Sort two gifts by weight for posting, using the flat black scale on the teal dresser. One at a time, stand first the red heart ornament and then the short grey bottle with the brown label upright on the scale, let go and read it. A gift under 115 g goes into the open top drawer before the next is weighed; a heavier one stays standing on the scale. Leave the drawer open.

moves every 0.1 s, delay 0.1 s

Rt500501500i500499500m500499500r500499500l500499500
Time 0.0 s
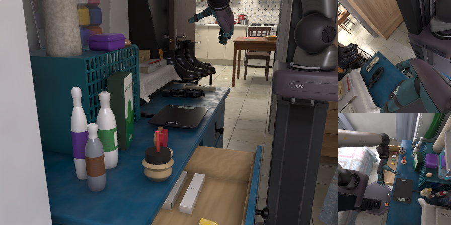C518 R529511513450550571586539533096t515488623i521606624m504606625r487607622l472604602e597428493

R501500500498503503500t500512501i500488501m500488500r500488500l500491505
R502501499495508508500t500512501i500486501l500492504
R503502497492514513500t500514501i500487500m500488500r500489500
R503502496490518517500t500512500i500489500m500488500r500488500l501489503
R503502494488521519500t500506500i500495500m500489500r500490500l500494502
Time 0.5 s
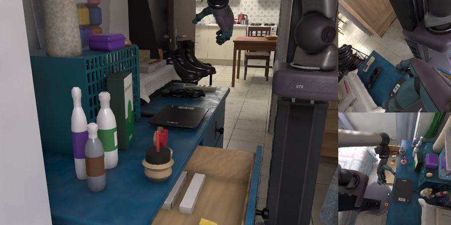C518 R530512513453549573584551519069t515505625i521588625m504590625r488591622l473591609e598428494

R503502493487523521500t500505500i500496500m500495500r500496500l500495501
R502503492487525521500m500501500r500498500l499500499
R501503491487526521500t500510500i500495500m500499500l499502499
R500503491487527521500t500503500i500498500m500498500l499503498
R499503490487527521500t501510499i500494500m500494499r500499500l499503498
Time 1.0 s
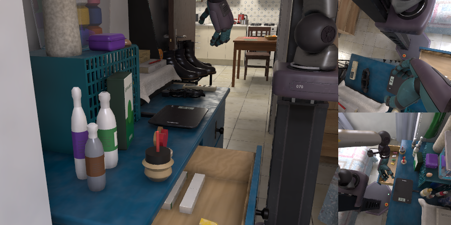C518 R531513509466551579565573481054t515514625i521582625m504584625r488585622l473583611e603427495

R497502489487527521500t500496500i500502500m500499500
R496502489487527520500
R495502489487528519500
R495503488488528518500i500501500
R494503488488529518500
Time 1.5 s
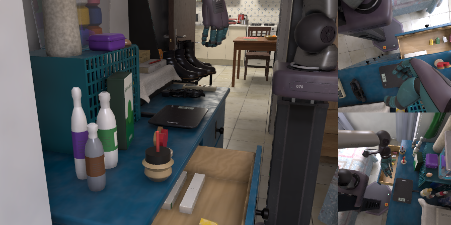C518 R530514505482558579528580447058t515511625i521583625m504583625r488584622l473582611e606427496

R493504487488529518500
R492504487488529517500
R491504487488529517500
R489505486487530516500
R488505486487530516500
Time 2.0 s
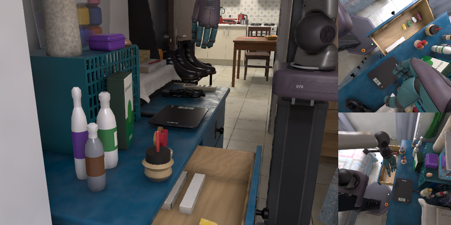C518 R528516499497568574488573433058t515510625i521583625m504583625r488584622l473582611e609427497

R487507486487530515500
R487508486487530515500
R486509485487530514500
R485511485486531514500
R483513484485530513500
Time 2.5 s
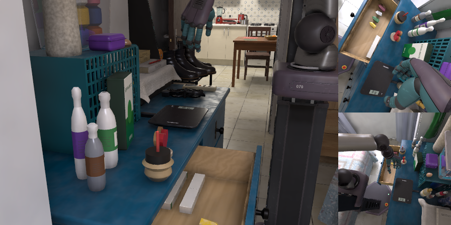C518 R523520493510581558445553436058t515510625i521583625m504583625r488584622l473582611e610427497

R482515483485530513500
R481517482484530513500
R480520480483530513500
R479523479482529512500
R479528477480528511500
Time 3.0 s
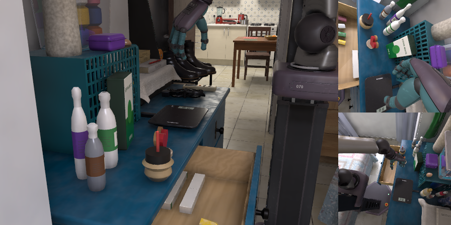C518 R515528483514595529411525461058t515510625i521583625m504583625r488584622l473582611e605427496

R478531474478527511500
R479535471476526510500
R479538468475524509500
R480541466473522507500
R481543467472521506500
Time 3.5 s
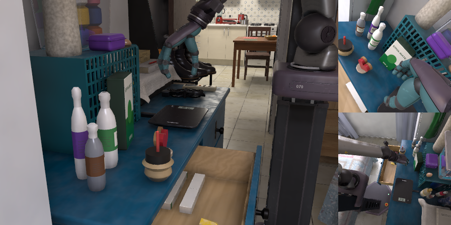C518 R506541471507600496401506488058t515510625i521583625m504583625r488584622l473582611e595428493

R481543470472520505500e438518519
R482539474474519505500e438522524
R484535478477517504500e441525524
R486529484481514504500e450525521
R488524491485512503500
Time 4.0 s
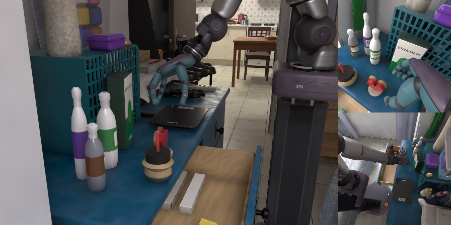C518 R498558458495592461401500514058t515510625i521583625m504583625r488584622l473582611e572435498

R491517495490509503500
hold
hold
hold
hold
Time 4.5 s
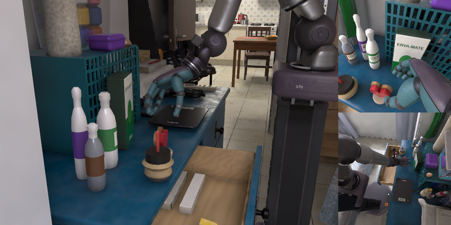C518 R495563455488587452403500524058t515510625i521583625m504583625r488584622l473582611e560442502

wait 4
R501507496500499500500t500505500i500495500m500495500r500495500l499504498
R499516491500498500500l499504498
R498525486500497500500i500495500m500495500r500495500l499504498
R497530483t500504500i500495500m500495500r500495500l499503498
R497530483500498500500t500504500i500495500m500495500r500495500l499503498
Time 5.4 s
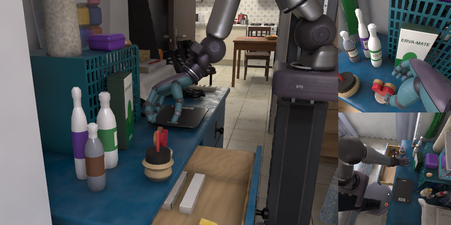C518 R495568452489587451402500521048t515515625i521578625m504577625r488578622l473583611e556445501

R498527484t500504500i500495500m500495500r500495500l499503498
R499521488t500504500i500495500m500495500r500495500l499508498
R499515491t500504500i500495500m500495500r500495500
R500509495t500504500i500495500m500495500r500495500
R500504498t500505500i500495500m500495500r500494500
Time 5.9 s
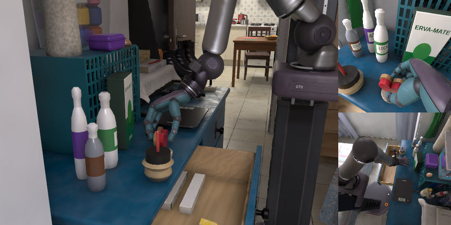C518 R494579447490587451402500520032t515522625i521569625m504568625r488569622l472590609e545454497

Rt500505500i500495500m500495500r500495500
Rt500505500i500495500m500495500r500494500
Rt500505500i500495500m500495500r500494500
Rt499500500i500495500m500497500r500494500
Rt500503499i500498499m500499499r500495500
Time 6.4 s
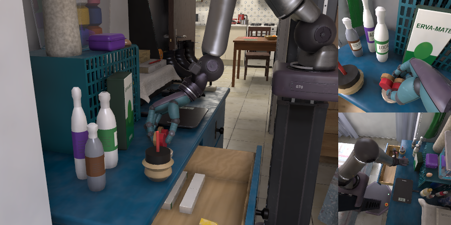C518 R493579446490587451402500520022t516526625i521563626m504562626r488562622l472590609e545455496

Rt500509498i500497499m500499499r500499499
Rt501516496i500496498m500498499r500498499
Ri500495498m500497499
Ri500493498m500496499r500498499
hold
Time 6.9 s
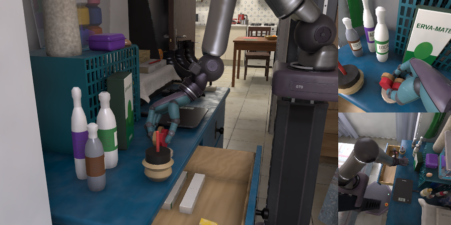C518 R494579446490587451402500520020t516528624i521562625m504562625r487560622l472590609e545455496

R501494502t500519494i499490497m500495498
R501483505500502500500t500522493i499489496m500494497
R503474516500506500500i499488496
R506471533500512500500
R509476549500518500500
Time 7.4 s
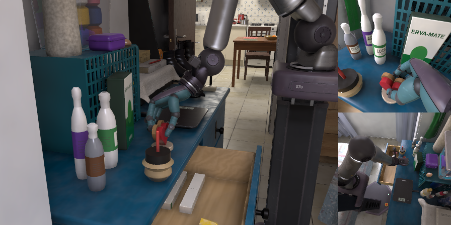C518 R494574449488587452403500524019t516528624i521562625m504561625r487560622l472590609e548451497

R510485560500522500500m501494498
R510493565500524500500e517488513
R509497566500524500500
R507497566500525500500
R506496565500525500500
